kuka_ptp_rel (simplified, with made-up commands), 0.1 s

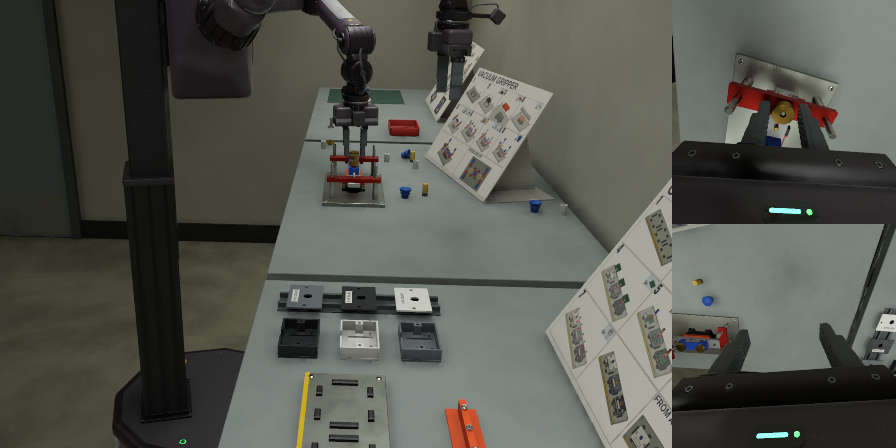R joints 147 45 -145 94 -79 35 129, 494 -350 1155, 0 0 -100, -10 -100 0, 79. L joints 96 20 -110 105 -71 0 81, 412 41 928, 0 0 -100, 100 -7 0, 31. Torso joints 783. Base. Camera -57 -1633 1390, 23 91 -36, 97 -24 2

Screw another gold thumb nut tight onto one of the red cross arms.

R: PTP_REL {A1 0.23, A2 -0.19, A3 0.00, A4 -0.22, A5 -0.27, A6 0.30, A7 -0.23}
L: PTP_REL {A1 0.43, A2 -0.12, A3 0.14, A4 0.16, A5 -0.30, A6 0.30, A7 12.07}
SET_torso({t1 -2.7})
